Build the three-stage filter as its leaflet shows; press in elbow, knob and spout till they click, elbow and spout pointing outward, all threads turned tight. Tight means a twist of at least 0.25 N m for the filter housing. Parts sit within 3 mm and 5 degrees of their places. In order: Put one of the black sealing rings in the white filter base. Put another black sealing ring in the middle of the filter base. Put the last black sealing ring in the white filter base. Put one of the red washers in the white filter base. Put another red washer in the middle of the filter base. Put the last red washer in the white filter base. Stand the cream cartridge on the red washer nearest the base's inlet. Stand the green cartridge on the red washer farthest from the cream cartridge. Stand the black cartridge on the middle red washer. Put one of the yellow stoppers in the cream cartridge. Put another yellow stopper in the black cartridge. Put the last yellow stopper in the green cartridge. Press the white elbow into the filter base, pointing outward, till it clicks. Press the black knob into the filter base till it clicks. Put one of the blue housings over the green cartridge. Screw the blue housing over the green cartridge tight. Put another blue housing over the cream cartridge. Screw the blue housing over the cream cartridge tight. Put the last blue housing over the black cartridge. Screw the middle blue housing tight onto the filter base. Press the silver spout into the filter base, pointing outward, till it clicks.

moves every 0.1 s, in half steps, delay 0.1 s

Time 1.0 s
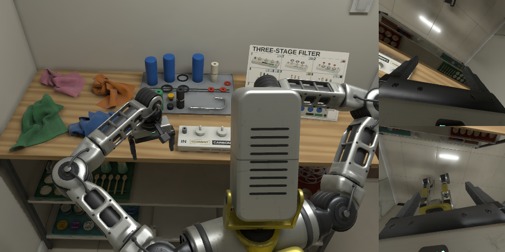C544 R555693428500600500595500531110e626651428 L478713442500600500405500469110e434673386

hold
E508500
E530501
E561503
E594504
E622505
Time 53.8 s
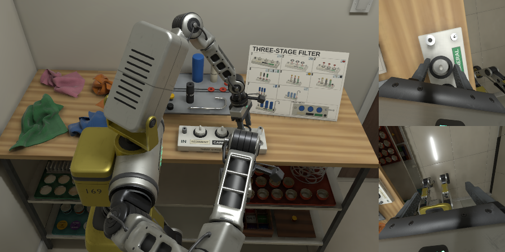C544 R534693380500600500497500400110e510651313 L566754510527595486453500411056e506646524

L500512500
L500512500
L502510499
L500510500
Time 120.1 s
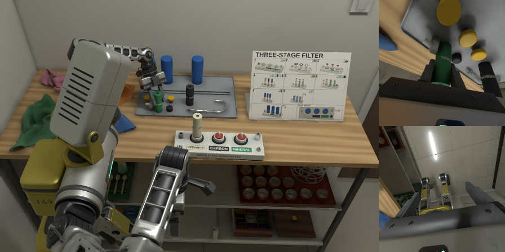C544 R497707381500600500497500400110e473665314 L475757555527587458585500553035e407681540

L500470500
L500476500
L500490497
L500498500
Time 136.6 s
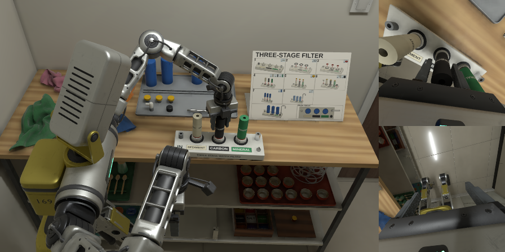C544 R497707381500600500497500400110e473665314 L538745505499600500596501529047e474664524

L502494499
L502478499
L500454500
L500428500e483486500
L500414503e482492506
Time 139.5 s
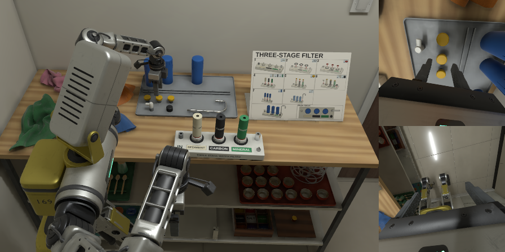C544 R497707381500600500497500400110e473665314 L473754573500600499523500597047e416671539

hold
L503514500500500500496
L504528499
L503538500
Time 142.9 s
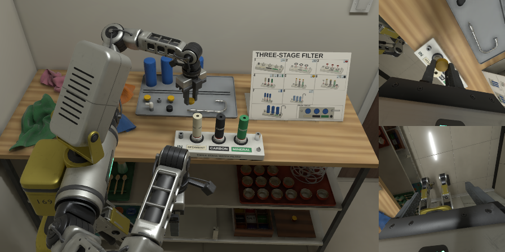C544 R497707381500600500497500400110e473665314 L512720512500600501581500558030e445662536

L540498440497514500500
L524518465498508497500
L509530486
L503522498
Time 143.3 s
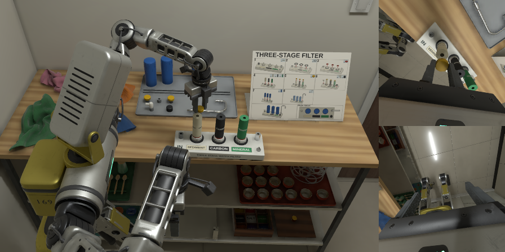C544 R497707381500600500497500400110e473665314 L518723503500600500585500553030e452659532

hold
hold
L500500500
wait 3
L498500501
L495502506
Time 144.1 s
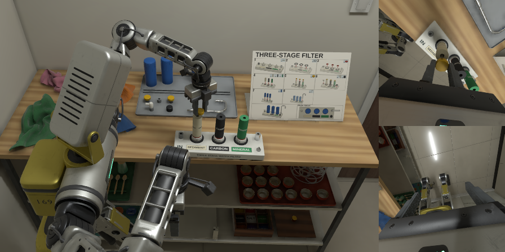C544 R497707381500600500497500400110e473665314 L518724503501600500585500553030e452659532

L492504509501500502500
L493504508
L493504508
L495508506
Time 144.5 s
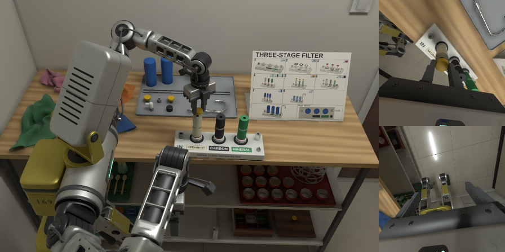C544 R497707381500600500497500400110e473665314 L516725505500600500585500553030e450660533

L498510504
L500512500
L500512500
L500512500
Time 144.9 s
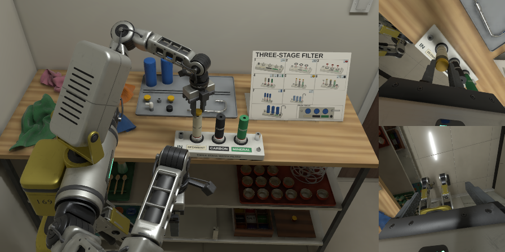C544 R497707381500600500497500400110e473665314 L516727506500600501585500553030e451661534

L500510500
L500510500
L500512500
L500512500
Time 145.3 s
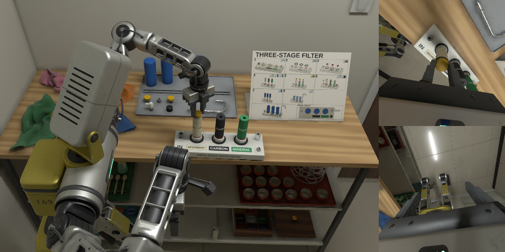C544 R497707381500600500497500400110e473665314 L516729506500600500585500553030e451661534

hold
L500502500
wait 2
L500502500500500500514
hold
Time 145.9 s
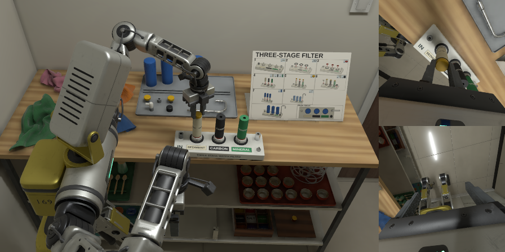C544 R497707381500600500497500400110e473665314 L516730506500600500585500553033e451661534

L500500500
hold
L500490500
L500474500
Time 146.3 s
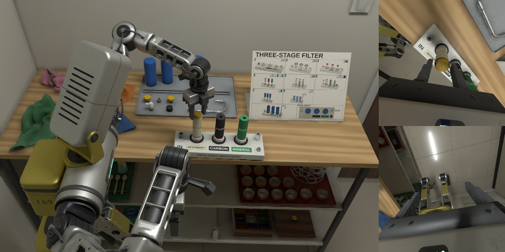C544 R497707381500600500497500400110e473665314 L516730506500600500585500553044e451661534

L497468510
L489476526
L478492554500496500500
L467510579500492500500
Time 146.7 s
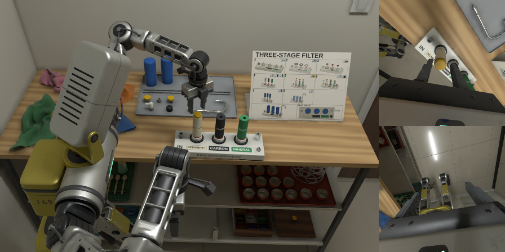C544 R497707381500600500497500400110e473665314 L513725512500600500584500554044e446663536

L459524595500492500500
L456532602501490502500
L456534605501488502500
L454536606503486500500
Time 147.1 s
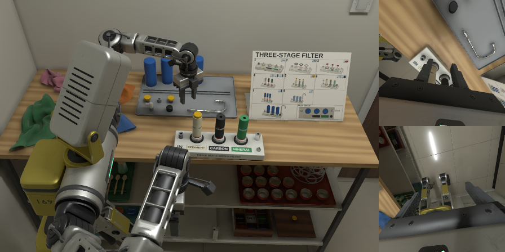C544 R497707381500600500497500400110e473665314 L504731533500600500580500560044e433675543

L454534609503486500500
L454532609501486502500
L454534609500486500500
L456534608502488499500
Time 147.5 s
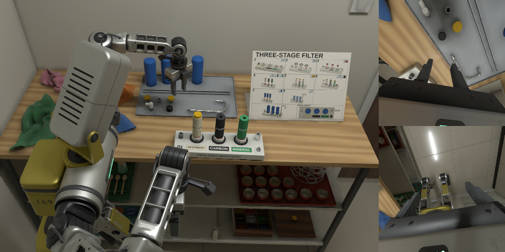C544 R497707381500600500497500400110e473665314 L495738556500600499574500568044e424675543

L459540595503490500500
L468552574501492502500
L480556547501494502500
L493550520
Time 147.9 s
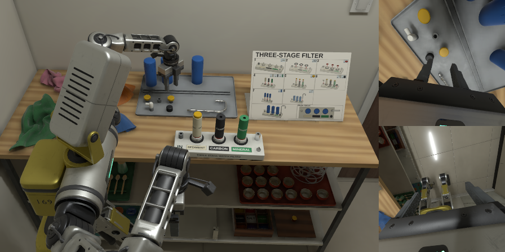C544 R497707381500600500497500400110e473665314 L488749572500600500569501572044e424677544

L499534506
L500516500
hold
hold
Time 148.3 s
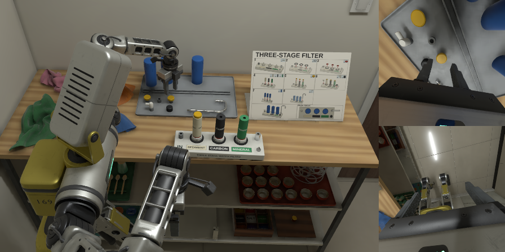C544 R497707381500600500497500400110e473665314 L488753572499600500569500572044e425678544

hold
hold
L500514500499498498500
L500530500
L500540500
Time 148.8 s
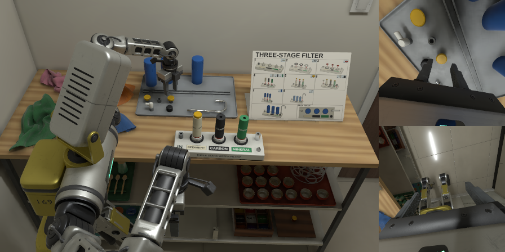C544 R497707381500600500497500400110e473665314 L488756572500600500568500573044e425679544

L500540500
L499534498
L499524498
L499514498
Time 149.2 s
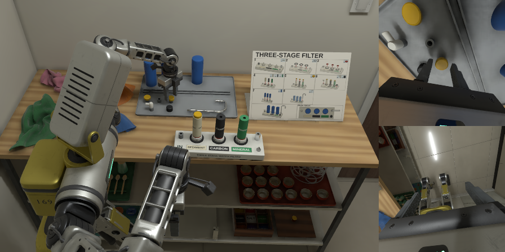C544 R497707381500600500497500400110e473665314 L488763572500600500568500573044e426681545

L500504500
hold
hold
L500500500502500499476
hold
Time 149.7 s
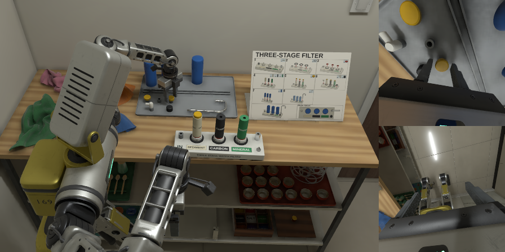C544 R497707381500600500497500400110e473665314 L488764572500600500568500573043e426681545

hold
hold
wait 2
L500482500
L500462500
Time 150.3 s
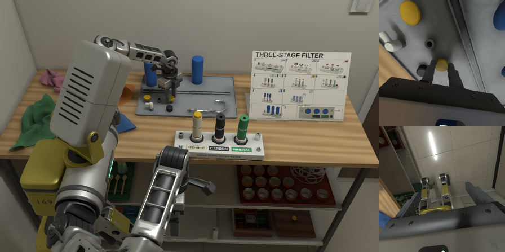C544 R497707381500600500497500400110e473665314 L488764572501600500568499573030e426680545

L502438499
L504422499
L515418496498504501500e496494498
L530426493498508501500
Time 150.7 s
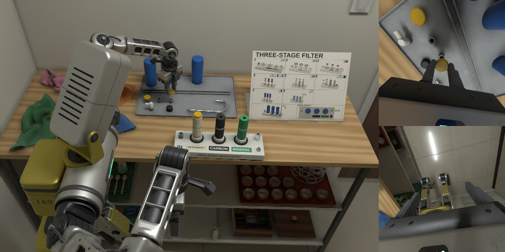C544 R497707381500600500497500400110e473665314 L488749572501600501569499573030e424677544

L552436486500512500500
L567446483500516500500
L564466485500514500500e550546517
L552482489500510500500e546552515
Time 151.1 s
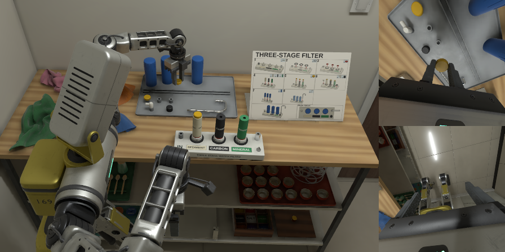C544 R497707381500600500497500400110e473665314 L500736569500600500575500566030e433683546

L544490489500510500500e542540509
L542490489500510500500e540510500
L546490488500510500500e541480492
L555488484500512497500e548456484
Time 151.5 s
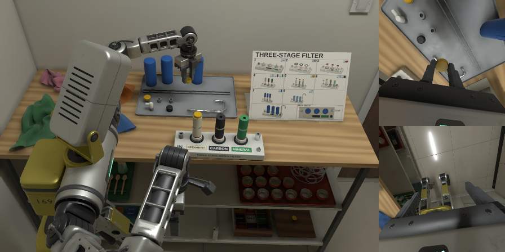C544 R497707381500600500497500400110e473665314 L509734567500600500580500560030e442686547

L561490482500514497500e556450478
L565490477499516498500e562456473
L571488467499520498500e567464470
L574486455500522500500
